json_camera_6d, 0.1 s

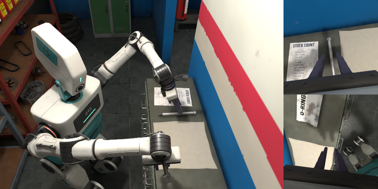R 80 286 892, 9 52 85, -99 9 5, 26. L 193 68 1158, 39 64 66, 5 70 -71, 42. Base. Camera 914, 0 -72 -70
{"right": {"position": [0.080, 0.286, 0.892], "rotation": [0.055, 0.851, -0.522, -0.994, 0.094, 0.048], "gripper": 0.026}, "left": {"position": [0.193, 0.068, 1.158], "rotation": [0.919, -0.310, -0.244, 0.046, 0.699, -0.714], "gripper": 0.042}, "base": [0.000, 0.000, 0.000]}

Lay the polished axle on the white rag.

{"right": {"position": [0.082, 0.286, 0.892], "rotation": [0.045, 0.851, -0.523, -0.995, 0.087, 0.056], "gripper": 0.026}, "left": {"position": [0.193, 0.070, 1.161], "rotation": [0.918, -0.312, -0.244, 0.048, 0.699, -0.713], "gripper": 0.042}, "base": [0.000, 0.000, 0.000]}
